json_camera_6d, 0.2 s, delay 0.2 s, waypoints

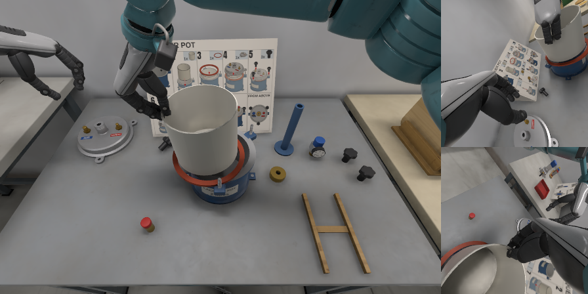R -112 -69 389, 31 48 82, -95 15 27, 0, tips 14 42 124, 22 53 125, 3 55 125. L -333 -127 433, 7 61 79, -72 58 -38, 32, tips 15 -23 125, 21 -70 126, 4 -71 125. Base. Head 0 50. Camera 1282, 0 -64 -77
{"right": {"position": [-0.112, -0.069, 0.389], "rotation": [-0.004, 0.866, -0.500, -0.951, 0.151, 0.269], "gripper": 0.000, "thumb": [0.014, 0.042, 0.124], "index": [0.022, 0.053, 0.125], "middle": [0.003, 0.055, 0.125]}, "left": {"position": [-0.333, -0.127, 0.433], "rotation": [0.692, 0.543, -0.477, -0.719, 0.579, -0.384], "gripper": 0.032, "thumb": [0.015, -0.023, 0.125], "index": [0.021, -0.070, 0.126], "middle": [0.004, -0.071, 0.125]}, "base": [0.000, 0.000, 0.000], "head": [-0.002, 0.872]}

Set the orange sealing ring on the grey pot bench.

{"right": {"position": [-0.112, -0.081, 0.377], "rotation": [-0.007, 0.867, -0.498, -0.950, 0.150, 0.274], "gripper": 0.000, "thumb": [0.017, 0.069, 0.111], "index": [0.020, 0.038, 0.117], "middle": [0.004, 0.048, 0.121]}, "left": {"position": [-0.314, -0.111, 0.425], "rotation": [0.660, 0.553, -0.509, -0.728, 0.640, -0.248], "gripper": 0.022, "thumb": [0.015, -0.028, 0.124], "index": [0.021, -0.066, 0.124], "middle": [0.004, -0.069, 0.125]}, "base": [0.000, 0.000, 0.000], "head": [-0.002, 0.874]}
